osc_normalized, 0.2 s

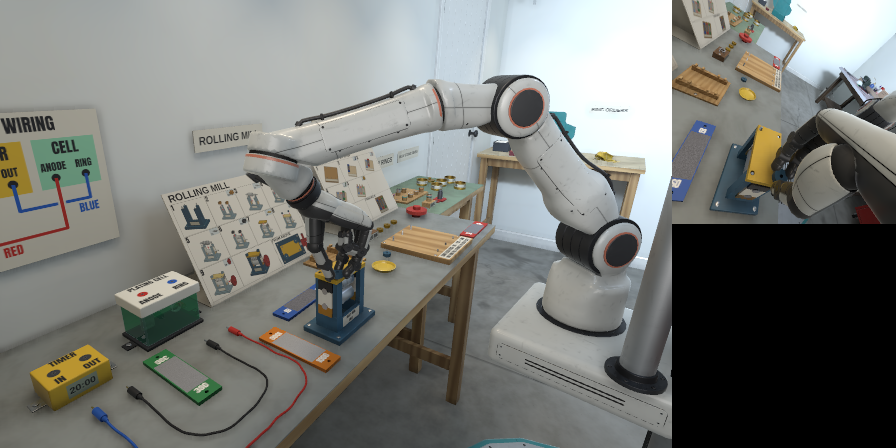R 446 371 161, 0 -5 -100, -19 -98 5, 11, tips 19 49 176, 34 82 178, 6 83 177, -15 61 80, -31 59 72. Base. Camera -59 928 527, 63 -70 -33, -74 -67 0

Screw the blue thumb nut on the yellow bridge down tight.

[0.008, -0.003, -0.006, -0.004, -0.002, -0.198, 1.00, 0.000, 0.000, 0.000, 0.000, 0.000, 0.000, 0.000, 0.000, 0.000, 0.000, 0.000, 0.000, 0.000, 0.000, 0.000, 0.000, 0.000, 0.000]
